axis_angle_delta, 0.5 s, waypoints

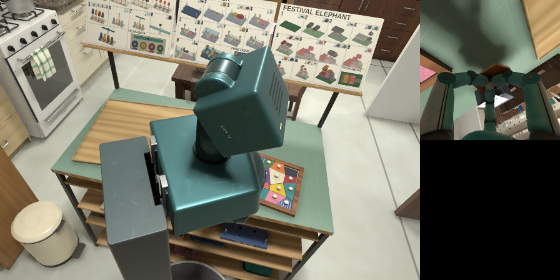R 344 554 77, 18 44 -88, 10 88 46, 11, tips 0 -13 135, 11 6 135, -13 8 136. Base. Camera -100 -290 965, 28 65 -71, 94 -32 8

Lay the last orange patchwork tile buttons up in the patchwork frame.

position: 6.3 -10.4 -0.6; rotation: -0.44 -0.30 0.85 45.6; gripper: 0.0; thumb: 0.0 1.3 -0.9; index: -1.7 -1.0 -1.4; middle: 1.8 -1.0 -1.5
base: 0.0 0.0 0.0
